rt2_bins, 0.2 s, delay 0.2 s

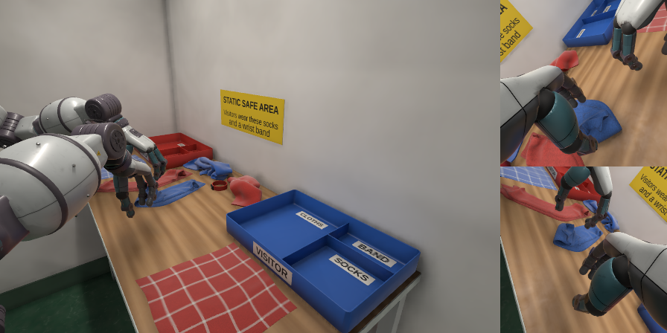R 512 -136 90, 0 0 -100, 75 66 0, 44, tips 21 26 153, 30 90 155, 6 90 154. L 579 50 107, -2 2 -100, -80 60 3, 74, tips 21 -11 153, 30 -105 154, 6 -105 155. Base. Camera 382 -884 477, 54 76 -36, 82 -57 1

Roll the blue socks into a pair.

0 128 128 128 128 128 128 160 128 128 128 128 128 128 128 128 128 126 130 128 124 122 128 95 128 128 128 128 128 128 128 128 128 128 128 128
